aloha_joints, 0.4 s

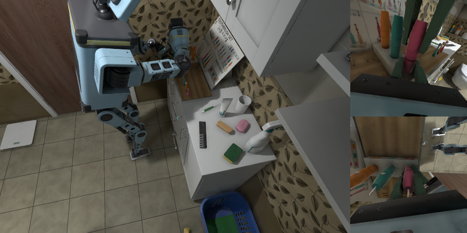R joints 87 -3 -73 78 -115 102 161, 458 82 117, 2 0 -100, -100 -6 -2, 27. L joints 17 22 -18 111 -105 39 -54, 459 83 60, 55 -81 -20, -83 -56 -1, 27. Torso joints 474. Base. Camera 11 -904 974, 23 50 -84, 92 -39 1
[0.291, 0.392, -0.319, 1.944, -1.830, 0.681, -0.939, 0.24, 1.524, -0.059, -1.268, 1.359, -2.014, 1.787, 2.818, 0.24, 0.474, 0.000, 0.000, 0.000]

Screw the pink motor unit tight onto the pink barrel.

[0.293, 0.390, -0.320, 1.943, -1.840, 0.683, -0.928, 0.00, 1.526, -0.063, -1.268, 1.354, -2.013, 1.786, 2.817, 0.38, 0.474, 0.000, 0.000, 0.001]
